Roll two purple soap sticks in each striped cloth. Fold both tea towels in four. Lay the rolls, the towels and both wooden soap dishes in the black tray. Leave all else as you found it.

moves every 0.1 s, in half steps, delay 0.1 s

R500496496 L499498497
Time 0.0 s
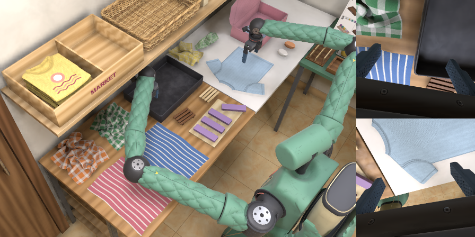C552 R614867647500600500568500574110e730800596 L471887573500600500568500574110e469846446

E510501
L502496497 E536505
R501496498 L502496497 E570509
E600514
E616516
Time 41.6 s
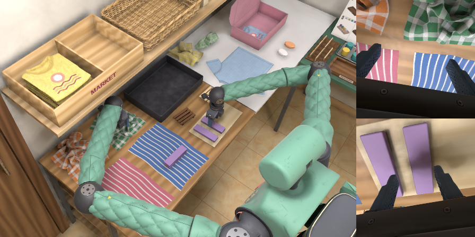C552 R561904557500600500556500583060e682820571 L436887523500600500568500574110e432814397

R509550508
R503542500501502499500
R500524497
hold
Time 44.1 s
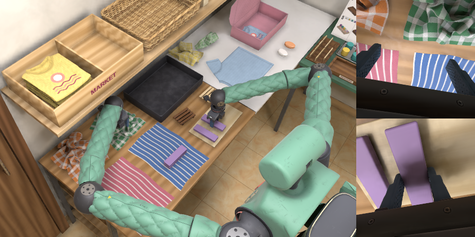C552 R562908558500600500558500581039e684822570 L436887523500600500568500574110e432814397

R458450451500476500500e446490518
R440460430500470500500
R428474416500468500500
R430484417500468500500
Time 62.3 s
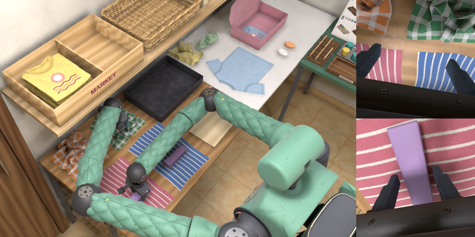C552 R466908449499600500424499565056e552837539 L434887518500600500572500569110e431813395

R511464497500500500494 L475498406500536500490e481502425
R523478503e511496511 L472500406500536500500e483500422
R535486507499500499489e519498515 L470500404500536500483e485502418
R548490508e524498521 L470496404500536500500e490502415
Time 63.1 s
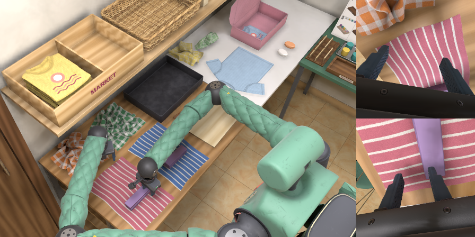C552 R480901450499600500424500565041e559832546 L423888479500600501597500525080e424811356

R544498498 L507502407499536501494
R540500494 L517506405499536501500
R538502492 L523508399500536500494e510500415
R535504492 L531508399499534499500
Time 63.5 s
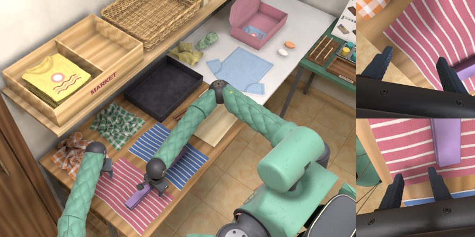C552 R488901449499600499424500565041e563833549 L424890459499600500600501500068e425812336

R534504491 L540508399499536499494
R530504493 L548512407499536499500
R527506493 L555512414500536500493
R523506494 L564514426500532500500e518502445
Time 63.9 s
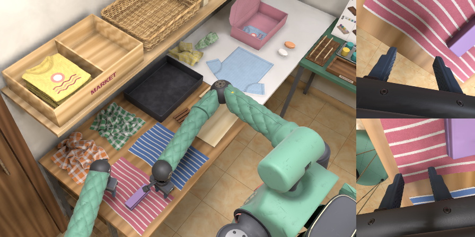C552 R494902447499600500424500565041e566835550 L432892439500600501597500474055e429811317

R518506496 L574514433500530500494
R516506498 L585516438499528499500
R514506497 L591520441499528499493
R511504497 L590522451500528500500
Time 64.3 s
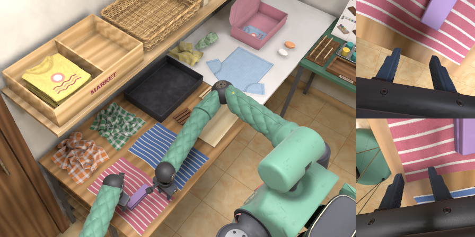C552 R498904447500600500424500565041e567836551 L448896425500600501589500454042e433812304

R508506497 L586524458500526500500e507506484
R507506498 L579526468500520500500e503508497
R504506499 L573526476499514499500
R504504499 L568532488499508499500
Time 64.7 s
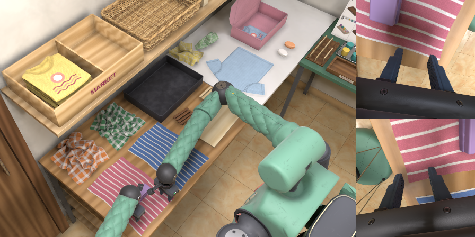C552 R499906446500600500424500565041e568837551 L465901417500600501580501440042e436814299

R503504500 L561532498500504500497
R503502500 L538520501500502500497
L518506501500500500497
L503498500
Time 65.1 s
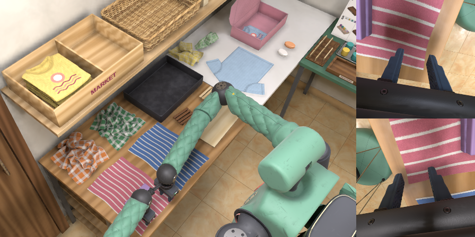C552 R499907446500600499424500565041e568838551 L474907416500600500578500438039e435818302

hold
hold
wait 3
L504494501
hold
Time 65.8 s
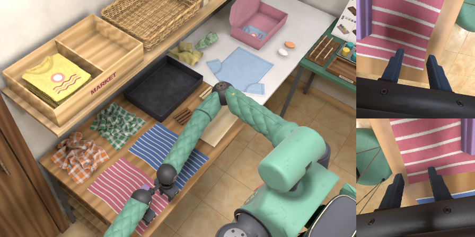C552 R499907446500600499424500565041e568838551 L474907416500600501578500438039e435818302

hold
hold
R501514501 L503514500
R500530503500498500495 L503532500499502501497
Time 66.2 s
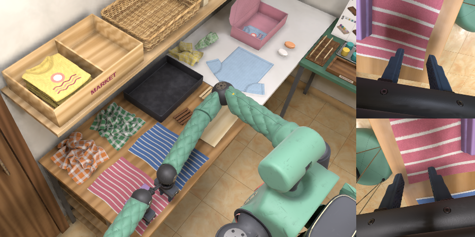C552 R499907446500600500424500565041e568838551 L474907417500600501578500438039e435818302

R499540504501498499500 L501544501
R497536506 L501538501
R500522503 L503522500
R503506500 L503506500
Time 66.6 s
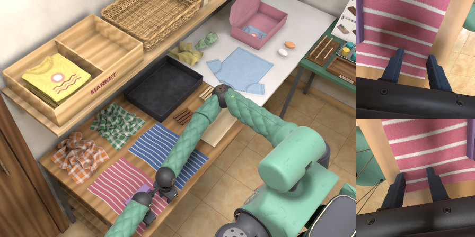C552 R498915447501600500423500564036e568842550 L474915417500600500578500437036e434821304

hold
hold
hold
hold
R501498501 L503500500
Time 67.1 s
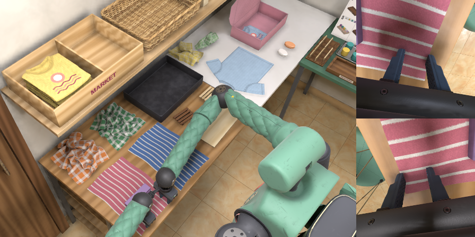C552 R498916447500600500423500564036e568842550 L474916417500600500578500437036e434821305

R501500501
R503502500 L503502500
R503504500 L503502500
R503504500 L503504500
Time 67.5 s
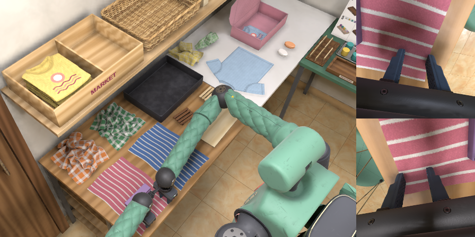C552 R498916447500600500423500564036e568842550 L474916417500600500578500437036e434822305

R501504499 L503502500
R501502499500498500494 L501502501500500500494
R500502500 L499502501
R499502504500500500490 L497502503500500500490
